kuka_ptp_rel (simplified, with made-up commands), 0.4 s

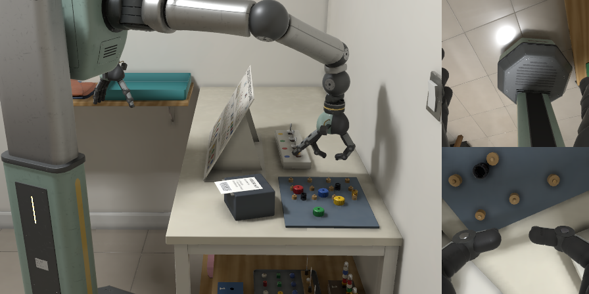R joints 77 92 -103 75 -64 7 -17, 319 -703 82, 0 1 -100, -3 100 1, 24, tips 0 -22 129, 23 103 129, 0 20 131, -23 103 129. L joints 95 36 -116 113 -67 -5 -105, 454 171 112, 0 0 -100, 0 -100 0, 126, tips 0 76 145, 23 -74 147, 0 -74 147, -23 -74 147. Torso joints 808. Base. Camera -1171 -1075 721, 83 41 -37, 44 -90 -1

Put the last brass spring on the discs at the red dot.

R: PTP_REL {A1 -4.68, A2 -0.72, A3 -2.28, A4 -14.95, A5 4.00, A6 9.49, A7 0.25}
R: GRIP(24.8)
L: PTP_REL {A1 -0.01, A2 0.01, A3 -0.01, A4 -0.08, A5 0.03, A6 0.04, A7 -0.09}
